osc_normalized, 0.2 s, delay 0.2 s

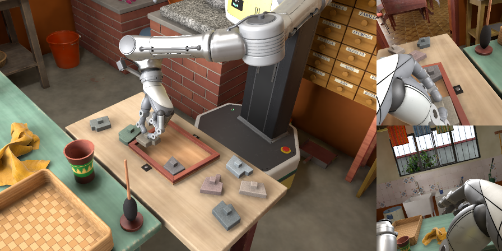R 513 -102 1009, 42 75 -51, 89 -23 38, 104, tips 9 -10 133, 25 112 135, 7 113 135, -11 113 131. L 688 229 735, 43 8 -90, 18 -98 0, 3, tips 17 -38 123, 19 -65 124, 7 -49 68, -11 -46 60. Camera 1040 878 1365, -47 -62 -63, -81 58 4

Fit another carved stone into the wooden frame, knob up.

[0.000, 0.000, 0.000, 0.000, 0.000, 0.000, -1.00, 0.000, 0.000, 0.000, 0.000, 0.000, 0.000, 0.000, 0.000, 0.000, 0.000, 0.000, 0.000, 0.001, -0.002, -0.002, 0.000, 0.000, 0.000, 1.00, 0.000, 0.000, 0.000, 0.000, 0.000, 0.000, 0.000, 0.000, 0.000, 0.000, 0.000, 0.000]
